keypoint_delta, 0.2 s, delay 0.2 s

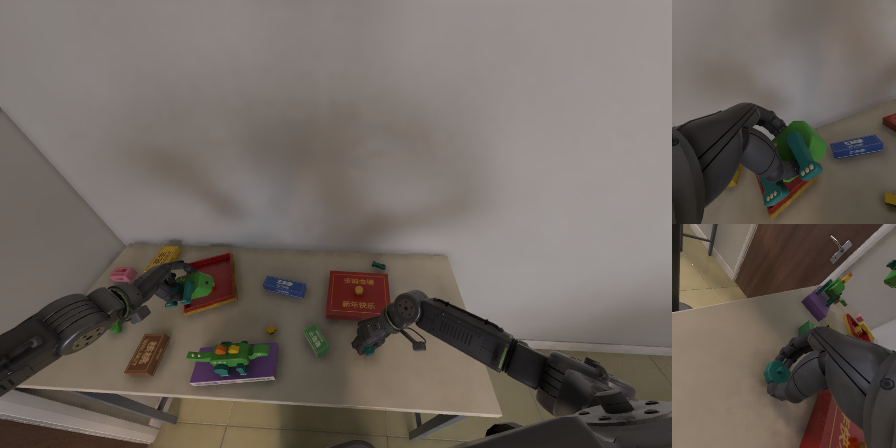R 90 723 251, 0 100 0, -98 0 -21, 26, tips 13 18 104, 20 58 106, 6 57 105, -9 35 47, -18 35 43. L -344 503 313, 36 88 30, 9 29 -95, 43, tips 13 -13 105, 19 -69 106, 5 -69 106, -7 -26 66, -16 -28 65. Base. Camera 745, 0 70 72, 100 0 0

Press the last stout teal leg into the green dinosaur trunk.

R500510501487500496515500503t501512498i499493499m500495499r500500500l500500500 L500500500499495514501504486t504459485i498524494m500523492r500500500l501499501 B500500500
